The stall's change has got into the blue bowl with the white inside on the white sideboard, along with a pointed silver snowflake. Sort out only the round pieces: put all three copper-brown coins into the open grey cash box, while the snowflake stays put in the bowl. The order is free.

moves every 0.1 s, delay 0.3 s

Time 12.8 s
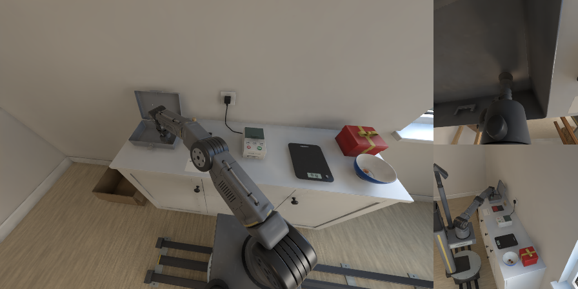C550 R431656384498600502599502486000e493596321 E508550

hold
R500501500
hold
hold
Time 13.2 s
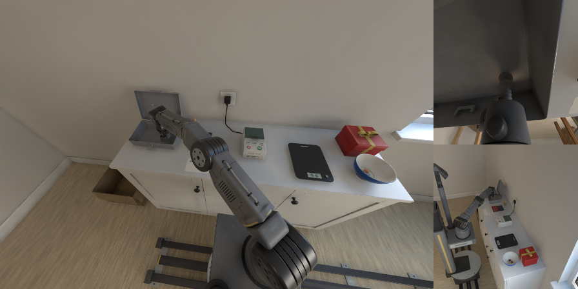C550 R431656384498600502599502486000e493596321 E508550

hold
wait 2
R500490500501500500500
R500478500501500501500
R502465499502500502500
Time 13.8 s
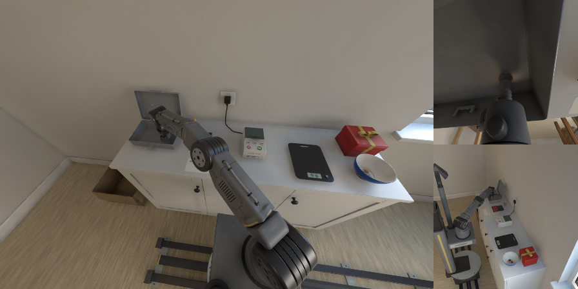C550 R431656384498600502599502486040e493596321 E508550

R506456499503500502500
R516452497503500502500
R527457496502500502500
R539469493
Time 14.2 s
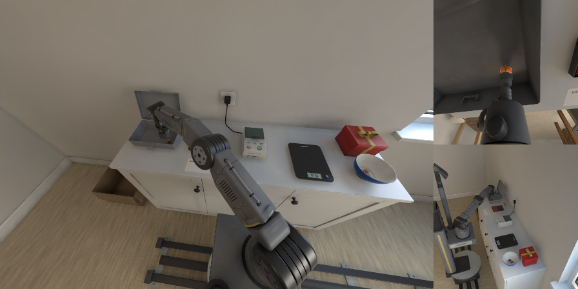C550 R432645383496600504599504486040e496586319 E508550

R547481491e542456489
R552491490
R554498490
R554500490
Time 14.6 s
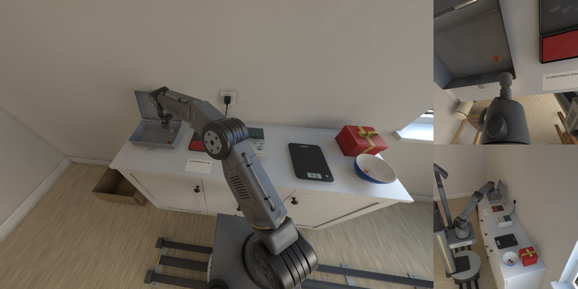C550 R446628381494600507599507486040e511565314 E508550

R554500490499500499500
R553500490
R553500490
R554500490499500499500
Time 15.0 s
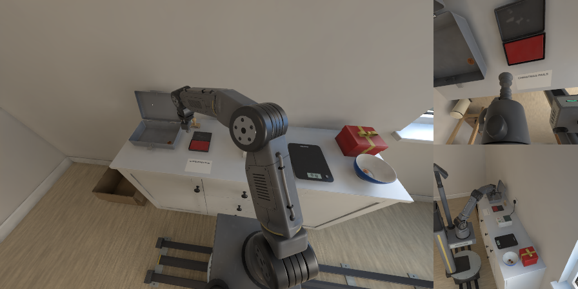C550 R469627377494600507599507486040e527552307 E508550

R554500490
R553500491
R553500490499500499500
R553500490
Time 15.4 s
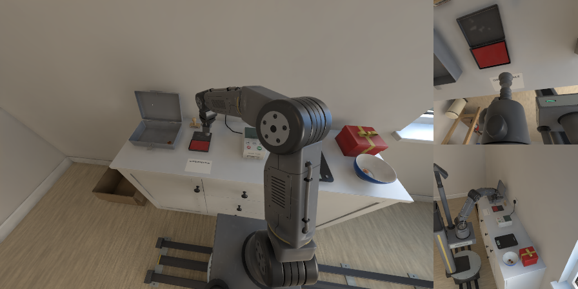C550 R493627372495600507599506487040e537544297 E508550

R554500490499500499500
R554500490
R553500490499500500500
R553500491499500499500
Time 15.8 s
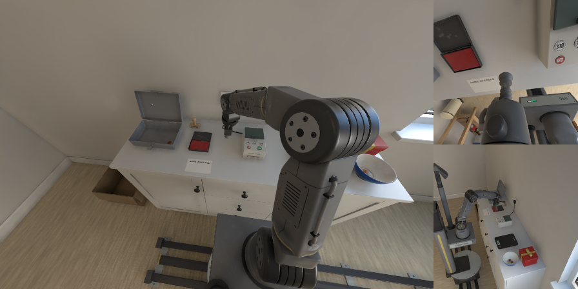C550 R517627368496600506599505486040e544539289 E508550

R553500491499500499500
R553500490499500499500
R553500490
R554500490499500499500
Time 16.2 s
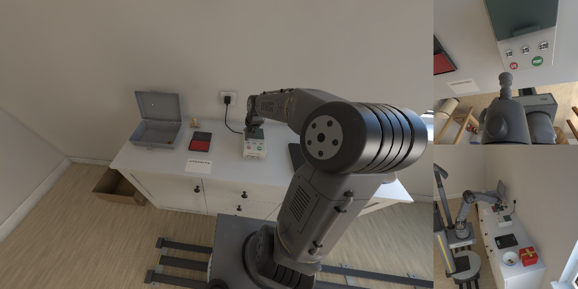C550 R541627363496600505599504486040e548537283 E508550

R554500490
R553500490e516503498
R553501490499500499500
R554500490
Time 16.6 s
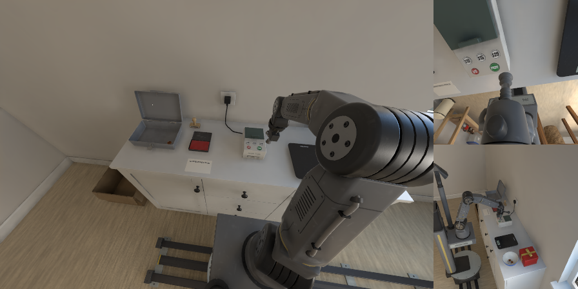C550 R565627359497600504599504486040e553537281 E508550

R553500491
R554500490
R554500490499500499500
R553500490
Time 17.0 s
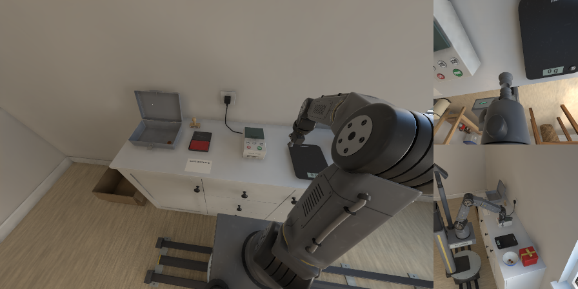C550 R589627354497600503599503487040e560539281 E508550

R553501490
R553501490499500499500
R554500490
R553500490
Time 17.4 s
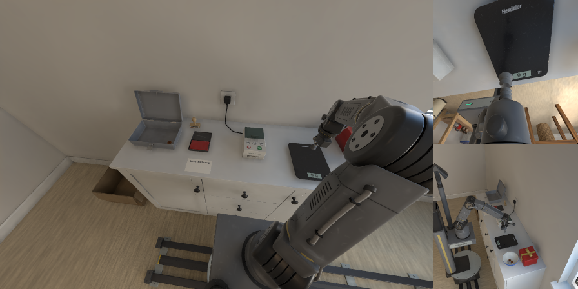C550 R612627350498600502599502487040e570543283 E508550

R553500490
R553502491499501499500
R554504490
R553507490500500499500
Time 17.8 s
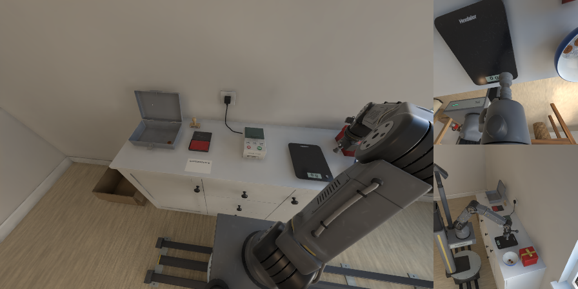C550 R636627345498600501599502487040e581550286 E508550

R552510490
R549513491
R544515492
R533513494
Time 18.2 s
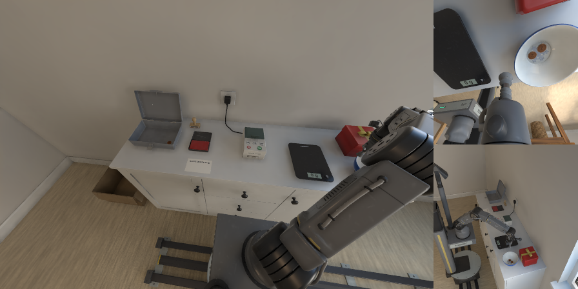C550 R660629341499600500599501486040e595562289 E508550

R521510496500500499500
R510505498
hold
hold
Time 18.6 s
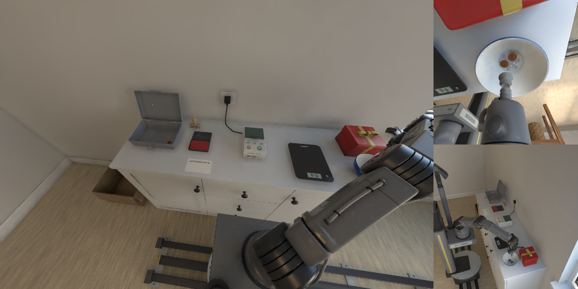C550 R677635338499600500599501486040e604576291 E508550

hold
hold
R500509501
R501519501
R501528500
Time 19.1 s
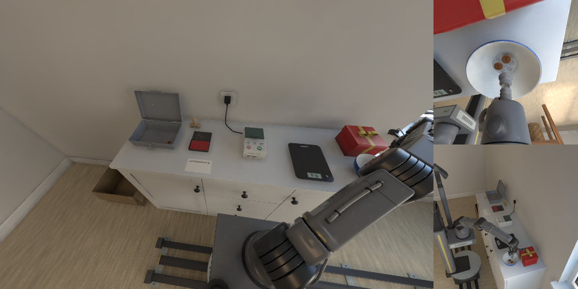C550 R678636338500600500599500486040e605577291 E508550

R500532500
R500528500
R500521500
R500514500
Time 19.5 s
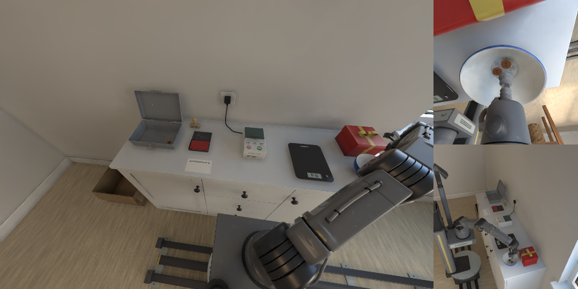C550 R679645338500600500599500486040e606580292 E508550

R500511500
hold
R500502500
R500501500500500500460
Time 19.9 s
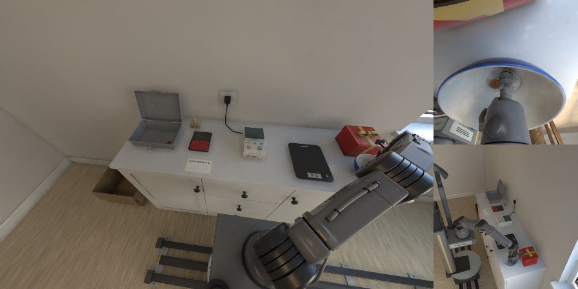C550 R679654338500600500599500486040e607583292 E508550

hold
hold
hold
hold
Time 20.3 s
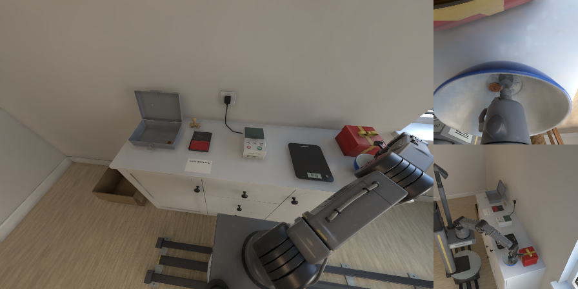C550 R679655338500600500599500486040e607583292 E508550

hold
hold
hold
R500490500
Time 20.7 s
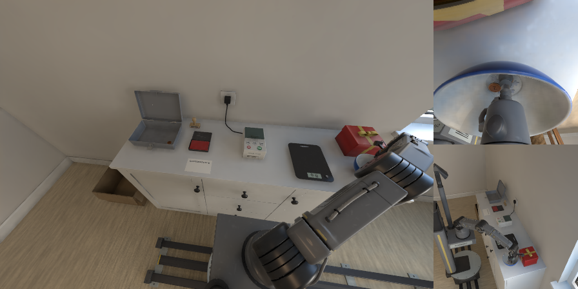C550 R679655338500600500599500486000e607583292 E508550

R500478500
R497464500
R493455502
R482454504e486472493
R470460506
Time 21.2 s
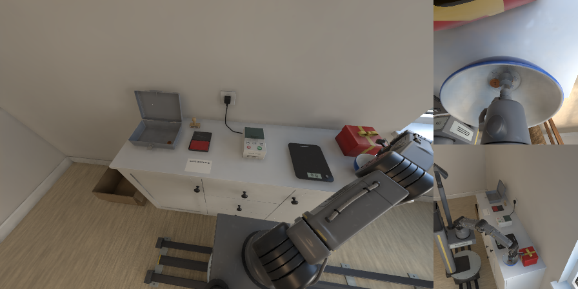C550 R678648338500600500599500486000e606579292 E508550

R459472508501500501500
R451484511
R448493512501500502500
R447498512
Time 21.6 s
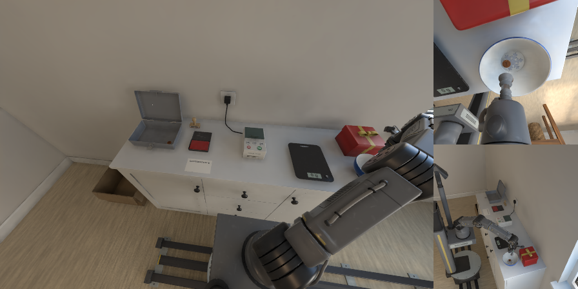C550 R668630340500600500599500486000e597564289 E508550

R447500512501500501500
R447500512501500501500
R447500511501500501500
R447500512501500501500
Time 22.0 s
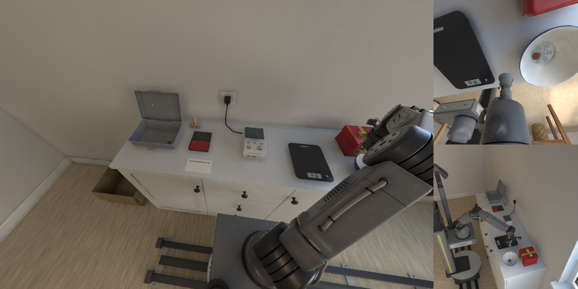C550 R645627345499600502599502486000e583551286 E508550

R447499512501500501500
R447500512501500502500
R447500511
R448500512501500501500
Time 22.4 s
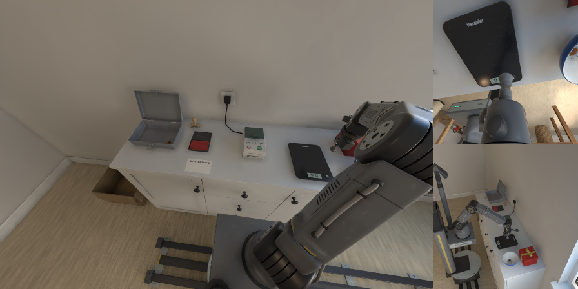C550 R622627350498600504599503486000e572544284 E508550

R447499512
R447500512501500501500
R447500511
R447500512501500501500
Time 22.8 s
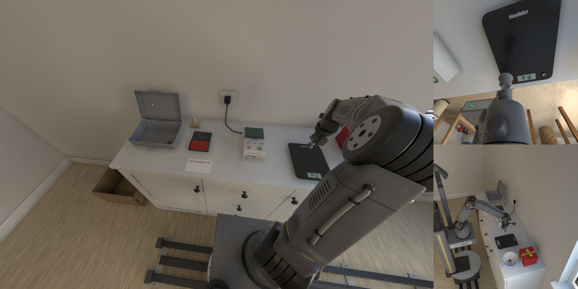C550 R598627355496600505599504486000e562540283 E508550

R447500512502500502500
R447500512
R447499511
R447500511501499501500
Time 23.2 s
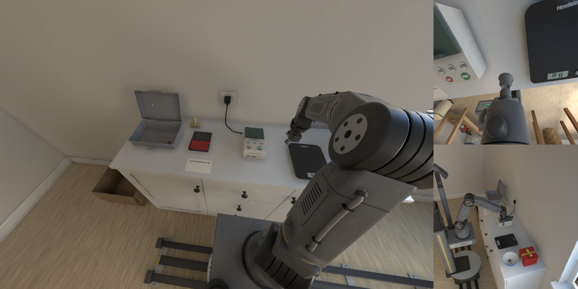C550 R574627361495600506599506486000e555538282 E508550

R447500512
R447500512501500501500
R447500512501500501500e493503510
R448500512502500501500e493504512
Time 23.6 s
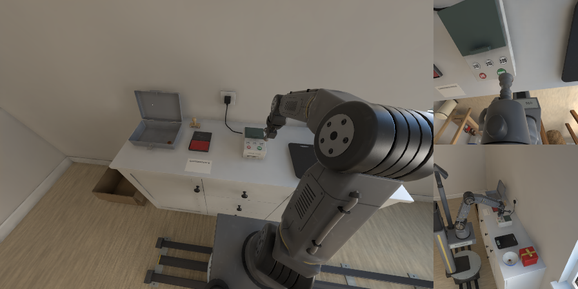C550 R551627366494600508599507487000e550538284 E508550

R448500512
R447500511501500501500
R447500511501500501500
R447500512501500502500
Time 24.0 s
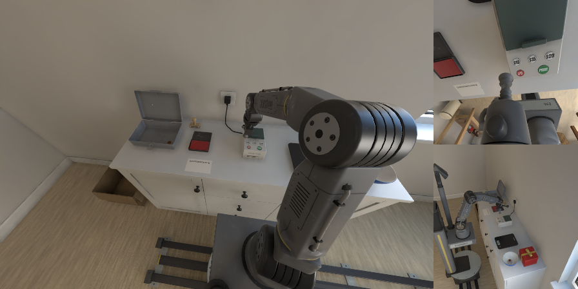C550 R527627371493599510599508487000e546540290 E508550

R447500512502500501500
R447500511502500501500
R447500511
R447500512501500501500
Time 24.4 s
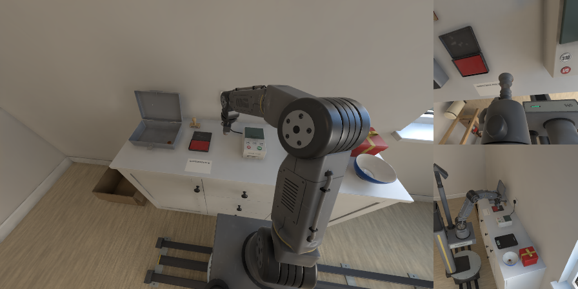C550 R504627376491599511599510487000e539544298 E508550

R447500512
R447500511502500501500
R447501512502500502500
R447503512502500502500
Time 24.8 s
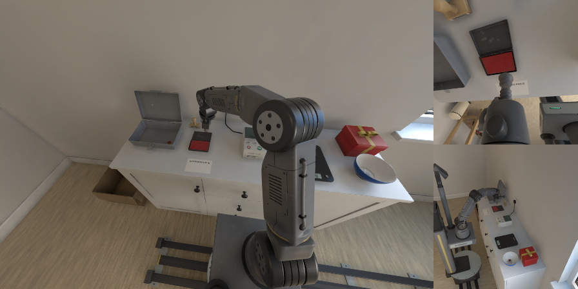C550 R480627381491599512599511487000e528551307 E508550

R448507511
R449510511
R452513511
R456515510
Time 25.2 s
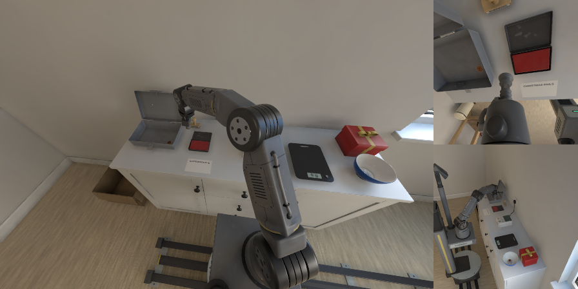C550 R456628386489598514598513487000e514563314 E508550

R467513507
R478509505
R490504503
hold
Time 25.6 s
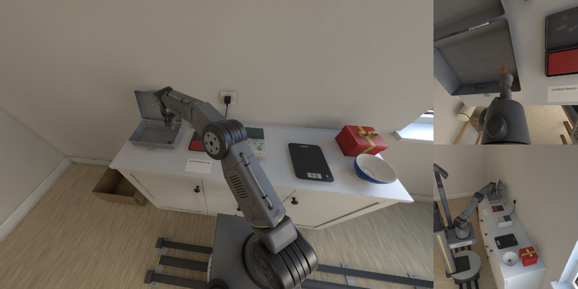C550 R436634390489598514598513487000e499582319 E508550

R500499501
hold
hold
hold
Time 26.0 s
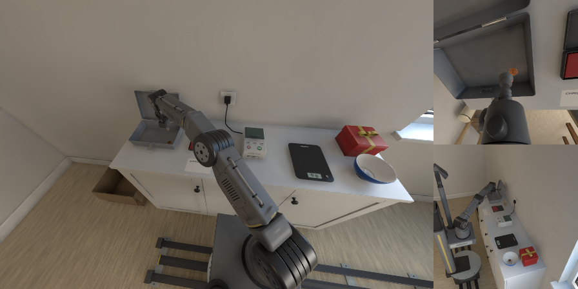C550 R432636392489598514598513487000e496587319 E508550

R501509499499500499500
R501519499498500498500
R500529499498500498500
R500534500498500499500
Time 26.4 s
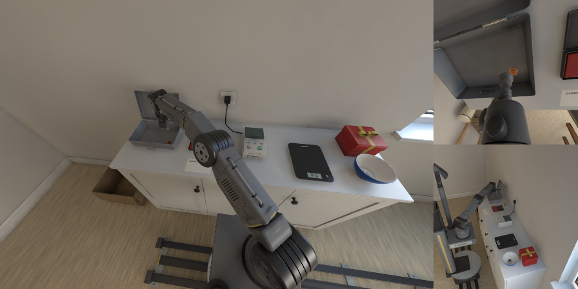C550 R432636392489598514598513487000e496587320 E508550

R500531500498500499500
R500523500
R500516500
R500512501
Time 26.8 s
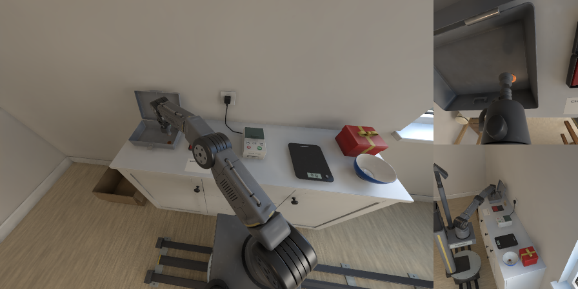C550 R432649391491599511599510487000e494594321 E508550

R500506500
R500501500500500500530
hold
R500500500
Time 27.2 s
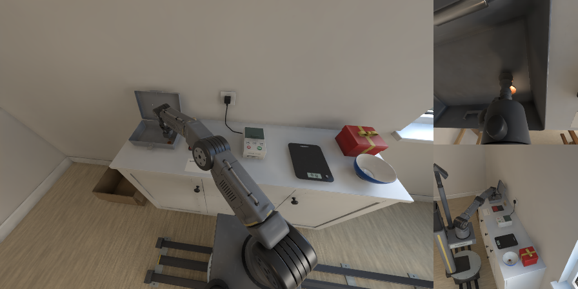C550 R432656391492599510599510487000e494596322 E508550

hold
hold
hold
R500489500501500500500
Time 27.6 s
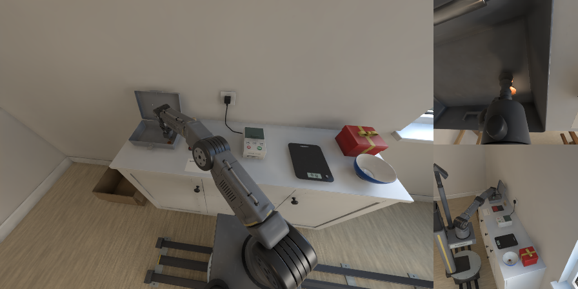C550 R432656391492599510599510487040e494596321 E508550

R500477500502500501500
R503463499502500502500
R507454499502500502500e515468496
R518453496503500502500e525456494
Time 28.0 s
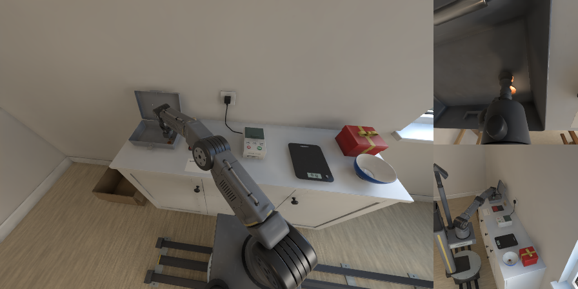C550 R432652391491599511599510487040e495592321 E508550

R530459493503500502500
R542471490501500501500
R550483488499500500500
R553493487498500499500
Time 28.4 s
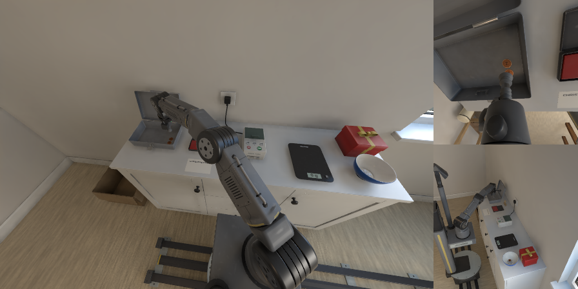C550 R438634390488598515598514487040e505574318 E508550

R554499487
R554501487498500499500
R554500487498500498500
R554500487498500498500
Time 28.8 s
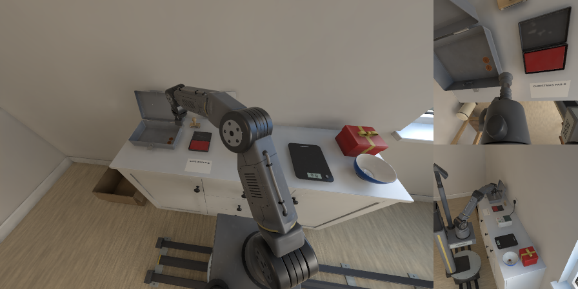C550 R460627385488598515598514487040e522556311 E508550

R554500487498500499500
R554500487498500499500
R554500487
R554500488499500499500
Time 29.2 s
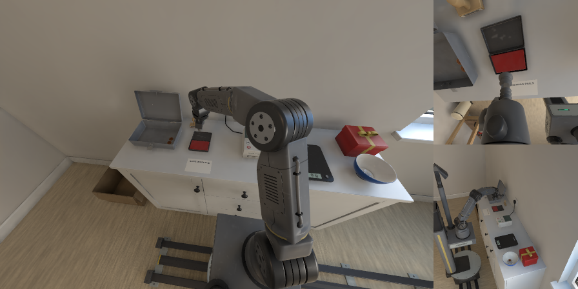C550 R484627379490599513598512487040e534547302 E508550

R554500488498500498500
R554501487
R554500487498500499500
R554500488
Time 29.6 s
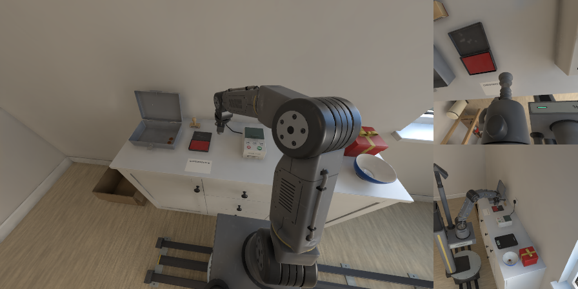C550 R508627373491599512599511487040e542541292 E508550

R554500488499500499500
R554500487499500499500
R554500487498500498500
R554500488
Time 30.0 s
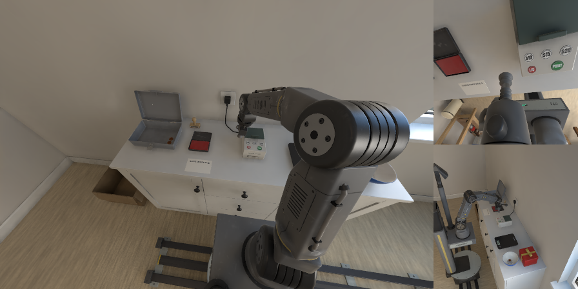C550 R532627368492599509599509487040e547538285 E508550

R554500487499500499500e514500493
R554500487499500499500
R554500487498500499500
R554500488498500498500
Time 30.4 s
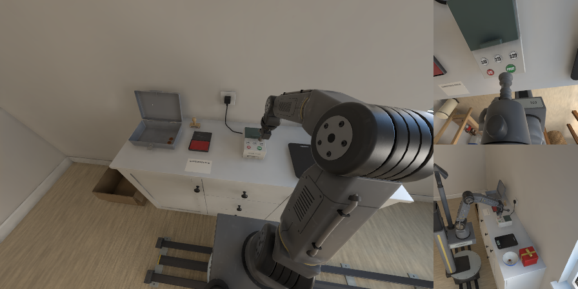C550 R556627362494600508599507487040e552537281 E508550

R554500487
R554500487499500499500
R554501487499500499500
R554501488499500499500
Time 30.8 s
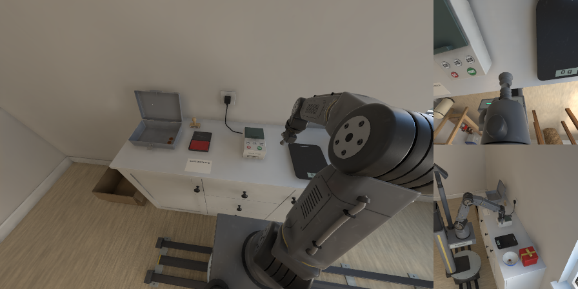C550 R580627356496600505599505486040e558538280 E508550

R554500487499500499500
R554500487499500498500
R554500488499500498500
R554500487498500499500
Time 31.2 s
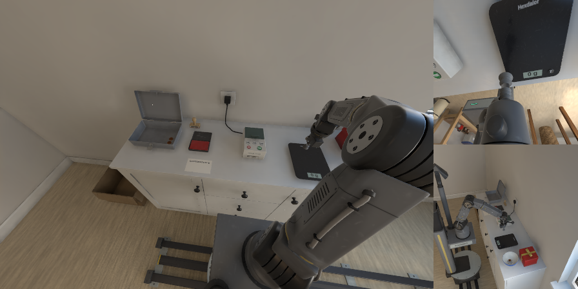C550 R605627351496600504599504487040e566541281 E508550

R554500487
R554501487499500498500
R554503488498500498500
R554506488
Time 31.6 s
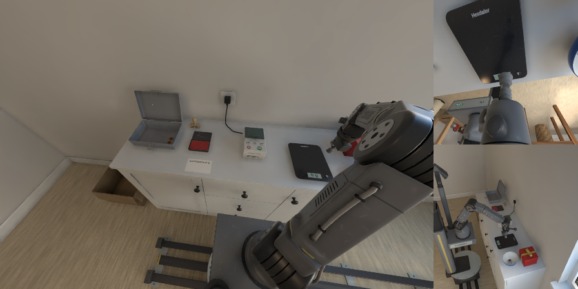C550 R629627345498600502599503487040e577546284 E508550

R553510488
R549514488
R545516489
R534514492
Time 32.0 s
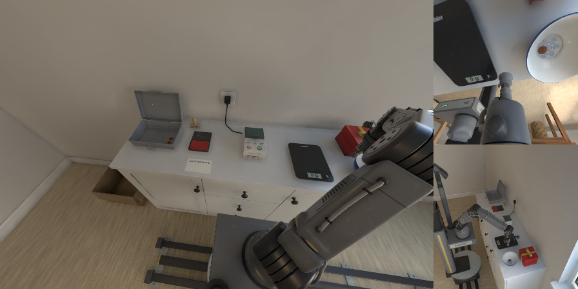C550 R653629339499600500599501487040e590556287 E508550

R522510495
R510505497
R503501499
hold
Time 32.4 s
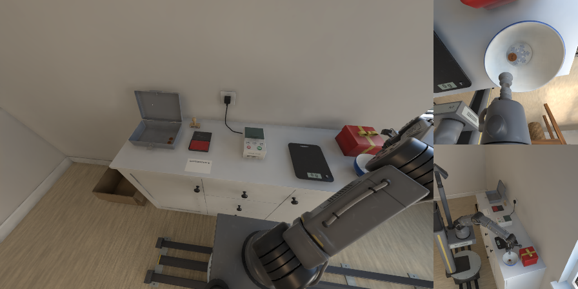C550 R670635335499600500599501487040e600567288 E508550

hold
hold
R500510501
R500520501
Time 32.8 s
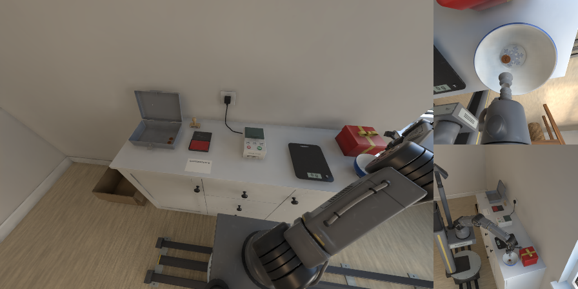C550 R672636335499600500599501487040e600568288 E508550

R500529501e506508499
R500532500
R501528500
R500521500
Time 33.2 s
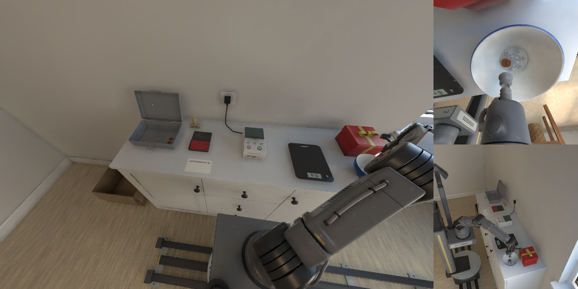C550 R672644335499600500599501487040e602570288 E508550

R500514500
R500511500
R500506500
R500502500
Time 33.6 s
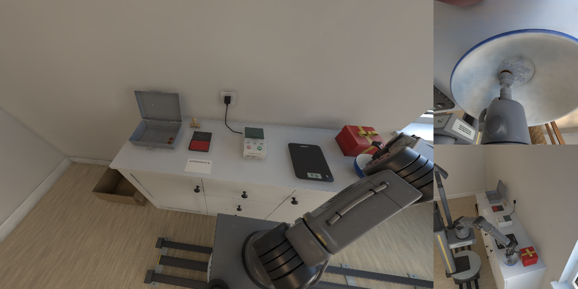C550 R672653335499600500599501487040e604574289 E508550

R500501500500500499460
hold
hold
hold
